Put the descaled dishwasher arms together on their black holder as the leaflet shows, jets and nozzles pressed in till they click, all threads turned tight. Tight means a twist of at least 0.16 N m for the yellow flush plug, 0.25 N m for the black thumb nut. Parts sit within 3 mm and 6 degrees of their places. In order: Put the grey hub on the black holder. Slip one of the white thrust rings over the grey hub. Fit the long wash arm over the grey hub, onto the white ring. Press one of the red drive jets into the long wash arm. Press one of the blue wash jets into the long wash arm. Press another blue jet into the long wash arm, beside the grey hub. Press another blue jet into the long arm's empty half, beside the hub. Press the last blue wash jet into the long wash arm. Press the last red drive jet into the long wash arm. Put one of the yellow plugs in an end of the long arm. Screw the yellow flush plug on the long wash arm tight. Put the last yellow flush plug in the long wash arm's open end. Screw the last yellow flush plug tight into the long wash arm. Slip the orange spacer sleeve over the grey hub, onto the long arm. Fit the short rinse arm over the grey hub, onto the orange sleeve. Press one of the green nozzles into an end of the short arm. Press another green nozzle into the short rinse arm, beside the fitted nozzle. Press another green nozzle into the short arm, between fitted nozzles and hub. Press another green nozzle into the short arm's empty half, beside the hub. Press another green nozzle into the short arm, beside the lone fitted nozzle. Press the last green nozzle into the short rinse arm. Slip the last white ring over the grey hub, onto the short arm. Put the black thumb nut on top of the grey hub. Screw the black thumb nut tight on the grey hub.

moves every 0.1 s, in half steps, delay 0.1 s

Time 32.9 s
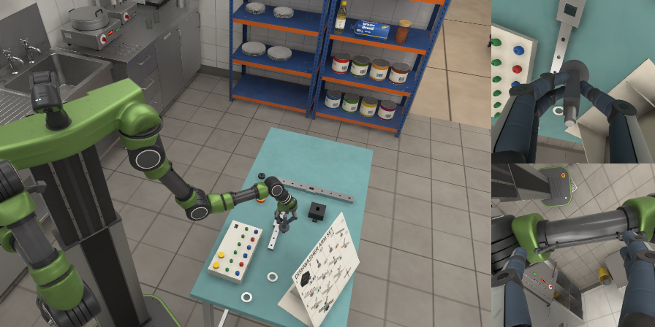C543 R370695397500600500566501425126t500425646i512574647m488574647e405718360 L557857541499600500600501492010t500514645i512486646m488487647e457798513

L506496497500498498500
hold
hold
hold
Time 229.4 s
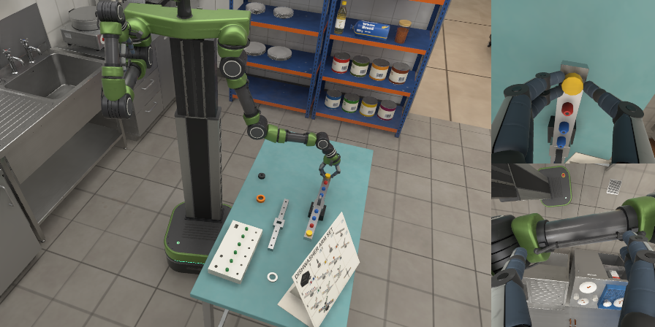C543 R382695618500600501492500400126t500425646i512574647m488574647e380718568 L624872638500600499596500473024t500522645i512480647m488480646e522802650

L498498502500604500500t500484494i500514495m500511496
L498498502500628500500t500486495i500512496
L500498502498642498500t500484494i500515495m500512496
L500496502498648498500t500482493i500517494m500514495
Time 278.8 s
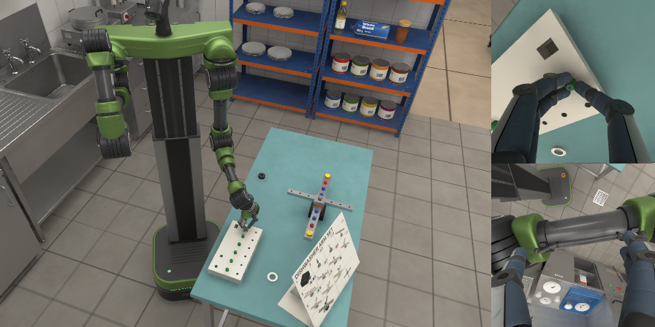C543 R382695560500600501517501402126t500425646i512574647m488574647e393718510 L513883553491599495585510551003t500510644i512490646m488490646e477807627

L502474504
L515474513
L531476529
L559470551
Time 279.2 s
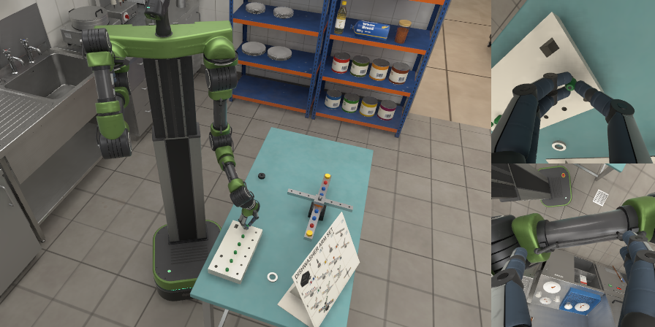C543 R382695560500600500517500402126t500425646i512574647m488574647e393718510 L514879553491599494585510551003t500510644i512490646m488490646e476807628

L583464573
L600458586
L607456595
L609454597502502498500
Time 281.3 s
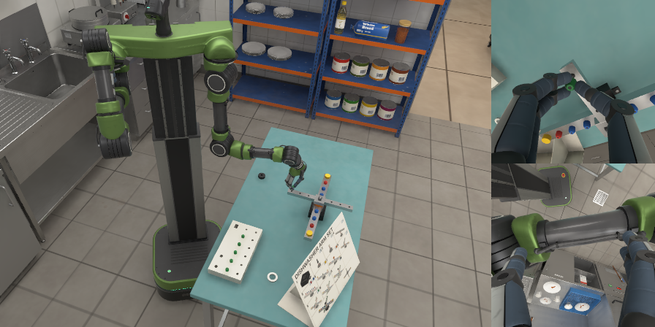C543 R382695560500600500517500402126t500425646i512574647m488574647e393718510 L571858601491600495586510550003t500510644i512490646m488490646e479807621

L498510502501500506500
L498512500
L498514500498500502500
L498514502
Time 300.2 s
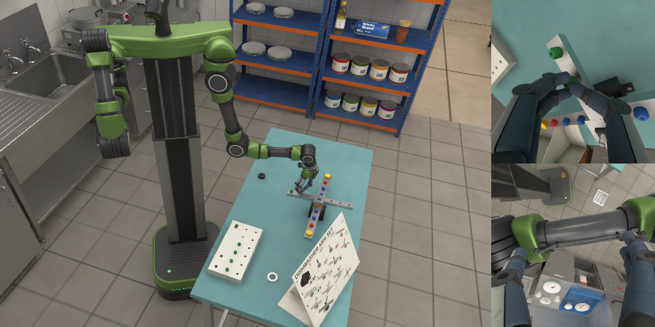C543 R381695560500600500517500402126t500425646i512574647m488574647e393718510 L582865599472592474581537545000t500503641i512488647m488493645e498805618

L500522502t500495498i500513494m500507497
L502500502500500500500
hold
hold
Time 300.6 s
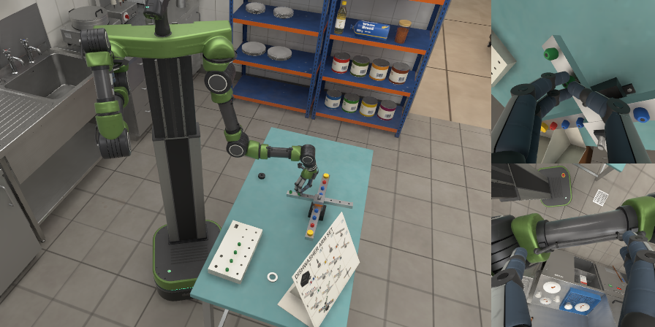C543 R381695560500600500517500402126t500425646i512574647m488574647e393718510 L582866599472592473581537545000t500502640i512487647m488494644e499805618

Lt500498499i500513495m500505498
hold
Lt500496499i500514495m500507498
Lt500495498i500515494m500507497
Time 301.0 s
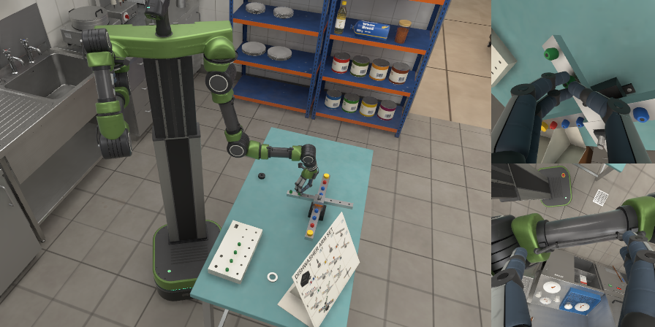C543 R382695560500600500517501402126t500425646i512574647m488574647e393718510 L582865599472592473581538545000t500502640i512487647m488494644e499805618

L502498500502500502500m500508496
L504494500505502506500t500494497i500516494
L504490500505502510500t500493497m500509496
L504488500505502512500
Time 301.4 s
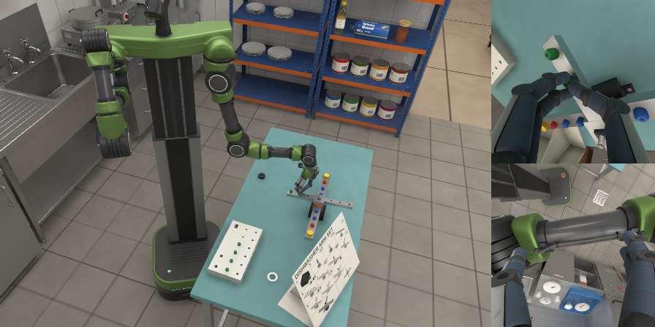C543 R382695560500600500517500402126t500425646i512574647m488574647e393718510 L583865599471592474580538546000t500502641i512487647m488495644e499805618

Lt500496499i500513495m500506498
Lt500500501i500509496m500502499
Lt500502502i500507498m500499500
Lt500503502i500506498
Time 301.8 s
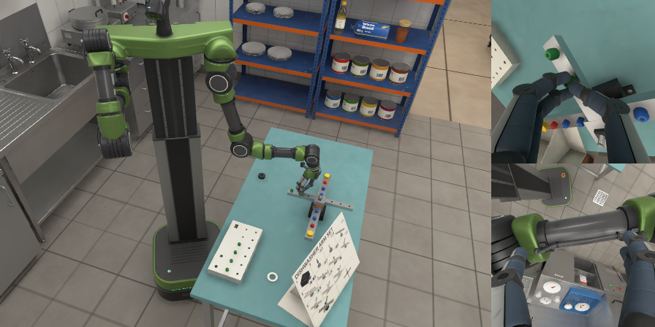C543 R382695560500600500517501402126t500425646i512574647m488574647e393718510 L583864599466591476579541546000t500503641i512488647m488495645e503804617

Lm500498500
Lt500502501
L498498502t500501500i500503499m500499500
L498496502t500499500i500501500m500501500
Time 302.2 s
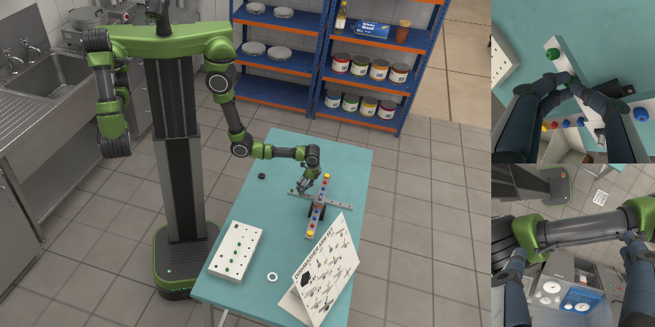C543 R382695560500600500517500402126t500425646i512574647m488574647e393718510 L583863599466591477579541546000t500504642i512488647m488495645e503804617

Lt500501500i500498500m500499500
L498494502t500503500i500497500m500497500
L496488502t500505501i500496500m500496500
L496476502t500511502i500492500m500489501
L490464495t500512502i500492499m500486501
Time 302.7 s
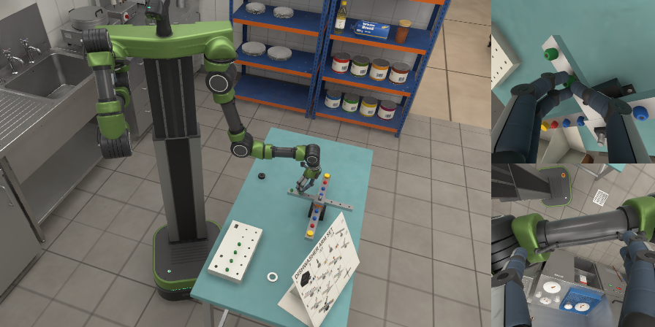C543 R382695560500600500517501402126t500425646i512574647m488574647e393718510 L583863599466591477579541546000t500506642i512485647m488493645e503804617

L479456484500502498500t500510502i500495499m500488501
L455454462502504496500i500500499m500495501
L426452438503506494500t500503501
L402458416505506490500t500502501
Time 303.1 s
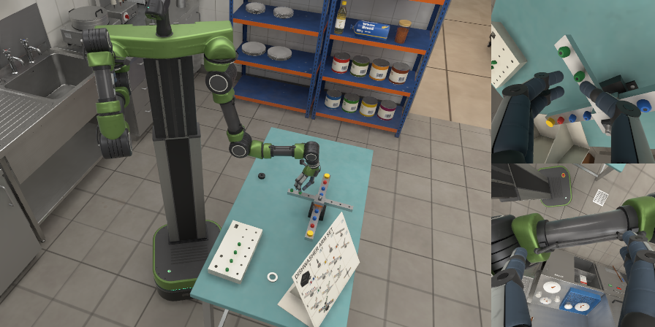C543 R382695560500600500517500402126t500425646i512574647m488574647e393718510 L581857596467591477580540545022t500518645i512479647m488480646e500804617

L385472402507506489500i500501500
L374486395507506489500
L372494391505508490500
L370498391505508488500
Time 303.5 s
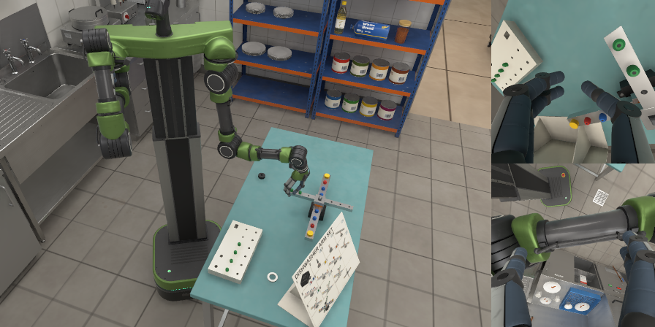C543 R382695560500600500517501402126t500425646i512574647m488574647e393718510 L564852582472594482583533544023t500520645i512480646m488480646e487807617

L372498391505508488500
L372498391507508487500
L372498391507508489500
L374504389505508490500
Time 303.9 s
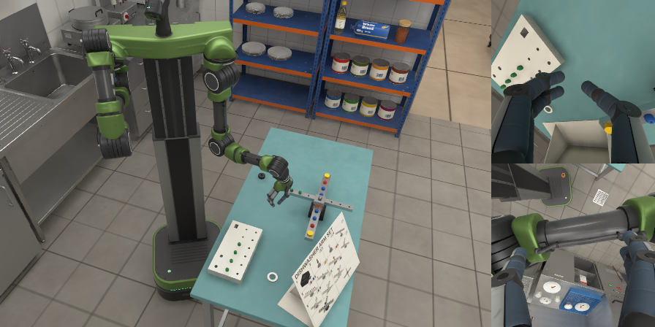C543 R382695560500600500517500402126t500425646i512574647m488574647e393718510 L544852564478597487587525541023t500520646i512480646m488480646e478807622

L374512391505508490500
L381532396505508492500
L387556401505508492500
L396580409505506492500
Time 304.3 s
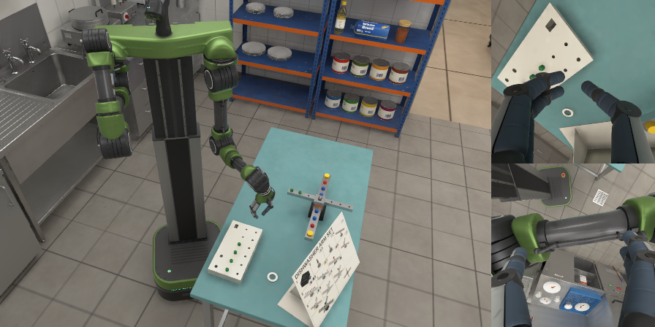C543 R382695560500600500517500402126t500425646i512574647m488574647e393718510 L524853547484598492591518538023t500520646i512480646m488480646e478807621

L402594416505506492500
L418590431
L442576451504504496500
L465552471
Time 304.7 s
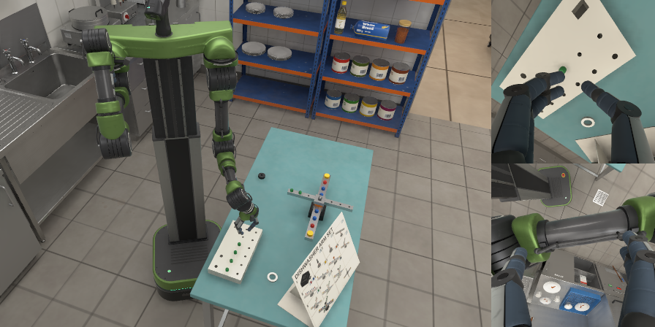C543 R382695560500600500517500402126t500425646i512574647m488574647e393718510 L509867533489599496593512536023t500520646i512480646m488480646e480807614

L483528485
hold
hold
hold
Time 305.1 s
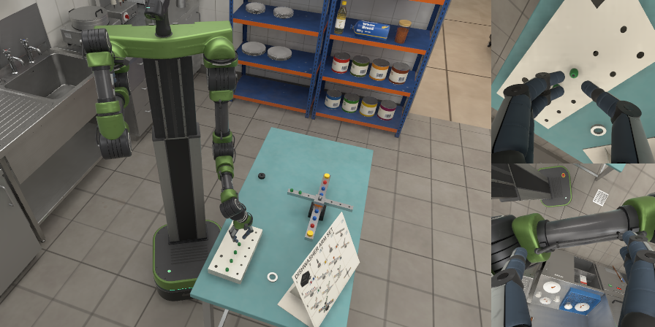C543 R382695560500600500517501402126t500425646i512574647m488574647e393718510 L504874529490599497593510535023t500520646i512480646m488480646e480806610

hold
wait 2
L500498502
hold
hold
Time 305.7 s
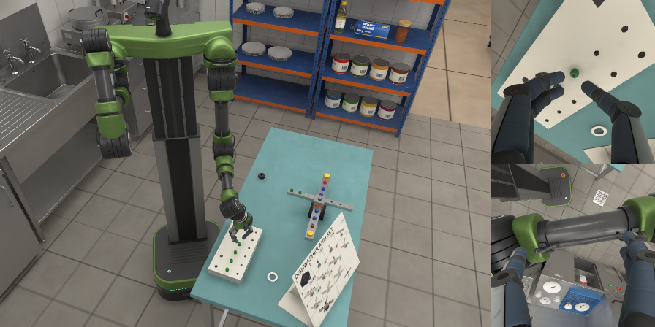C543 R382695560500600501517501402126t500425646i512574647m488574647e393718510 L504874529490599497593510535023t500520646i512480646m488480646e480806610

L502512504
L502526504
L502542504
L500550502498500500500
L500544502
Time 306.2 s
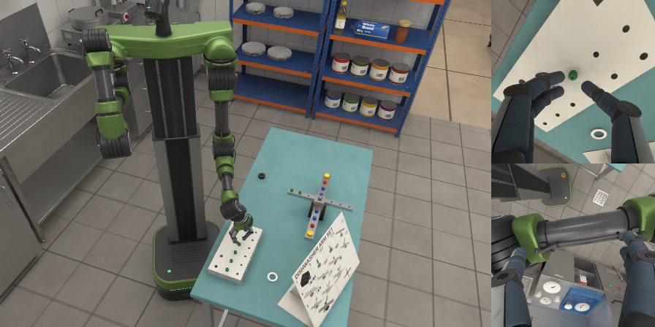C543 R382695560500600500517500402126t500425646i512574647m488574647e393718510 L505877529490599497593510535023t500520646i512480646m488480646e480806609

L500534502t500496500i500504500m500504500
Lt500495500i500505500m500505500
Lt500495500
Lt500495500i500505500m500505500
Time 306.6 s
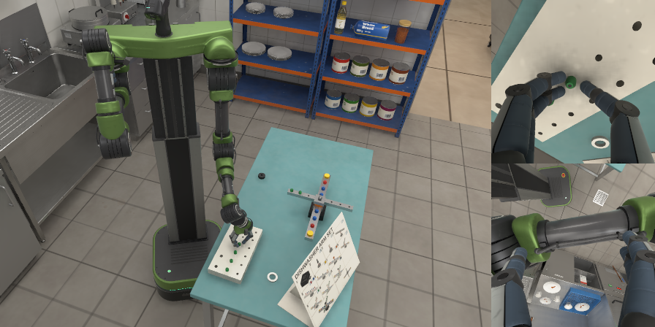C543 R382695560500600500517501402126t500425646i512574647m488574647e393718510 L505883529490599496593511535017t500517646i512483647m488483647e481806608

Lt500495500i500505500m500505500
Lt500495500i500505500m500505500
L498500502t500499500i500499500m500502500
Lt500494497i500505498m500505498
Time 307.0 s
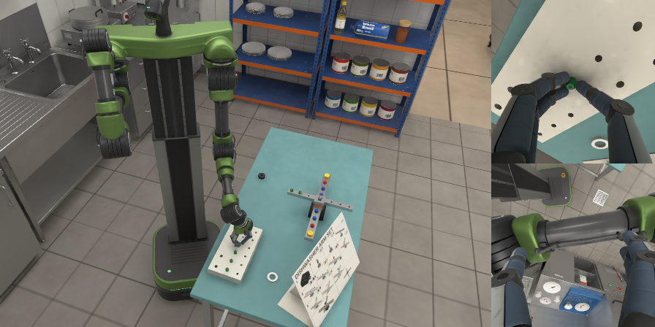C543 R382695560500600500517500402126t500425646i512574647m488574647e393718510 L505883529490599496593511535008t500512646i512487647m488488647e481806608

Lt500487493i500511495m500510495
Lt500482490i500516493m500514493
Lt500484492
L500492502
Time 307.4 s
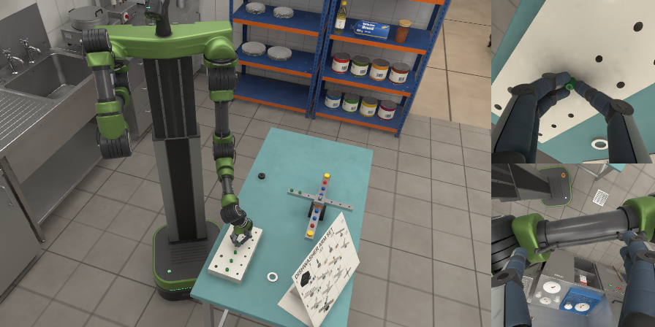C543 R382695560500600501517501402126t500425646i512574647m488574647e393718510 L505884529490599496593511535004t500510644i512488646m488489646e480806608

L500484502
L500476502
L502474504
L517476515
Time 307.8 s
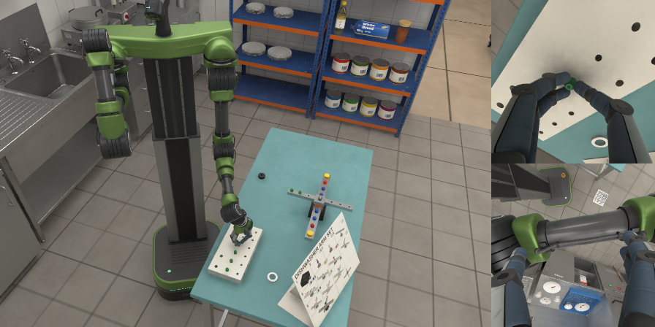C543 R382695560500600500517501402126t500425646i512574647m488574647e393718510 L505882529490599496593511535003t500509644i512488646m488489646e480806609

L537478529
L569476554
L597472574
L616468588
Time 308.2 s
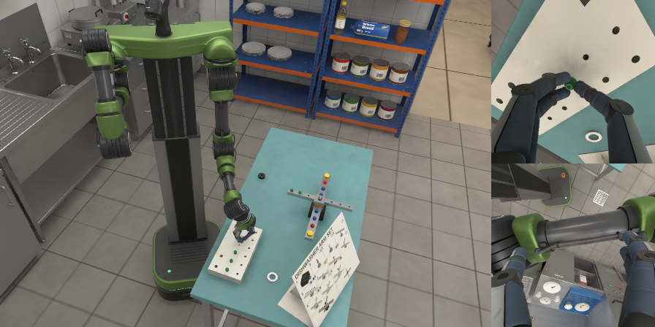C543 R382695560500600501517501402126t500425646i512574647m488574647e393718510 L509878532490599496593511535003t500509644i512488646m488490646e480807612

L623466596
L627464597
L627464599
L629464599
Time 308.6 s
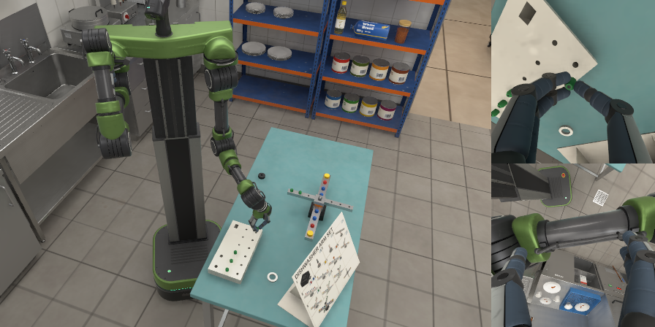C543 R382695560500600500517500402126t500425646i512574647m488574647e393718510 L529873546489599496593512535003t500509644i512488646m488490646e479807620

L627464599
L629464599
L629464599
L629464599
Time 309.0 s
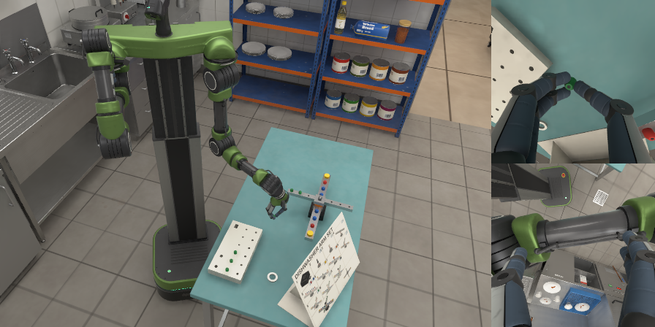C543 R382695560500600501517501402126t500425646i512574647m488574647e393718510 L549867562489599495593512535003t500509644i512488646m488490645e479807621

L629464599
L629462599
L629464597
L625466596
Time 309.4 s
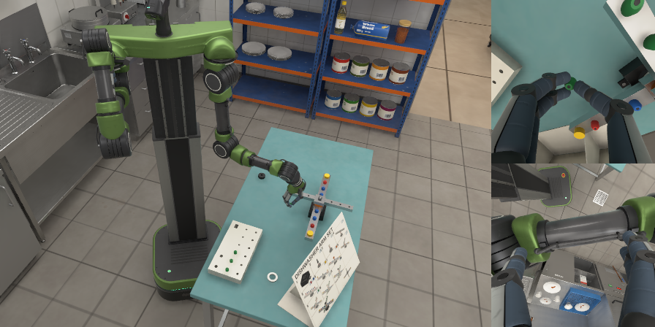C543 R382695560500600500517501402126t500425646i512574647m488574647e393718510 L570862577489599495593512535003t500509644i512488646m488490645e485807617

L616474588t500486494i500516493m500512495
L588484571
L558496549
L528502526
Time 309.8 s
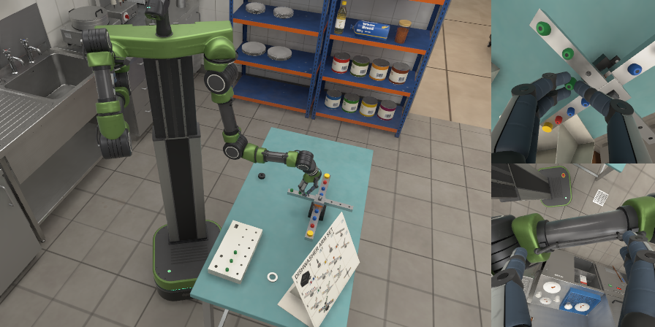C543 R382695560500600500517500402126t500425646i512574647m488574647e393718510 L589858591489599495593512535003t500509644i512488646m488490645e497805615

hold
L500498504
L498498502
hold
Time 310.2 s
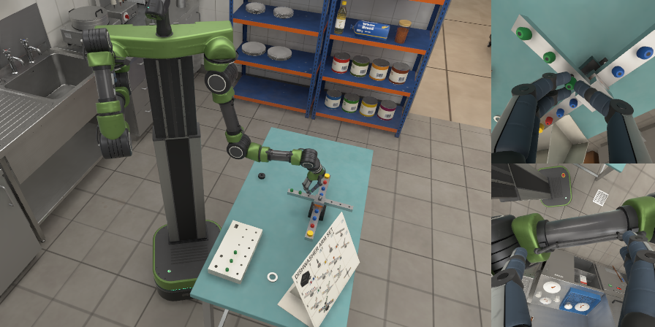C543 R382695560500600500517500402126t500425646i512574647m488574647e393718510 L593858594490599496593511535003t500510644i512488646m488491645e499805615

hold
L498500502500500504500
L498504500497500512500
L498508498496500518500
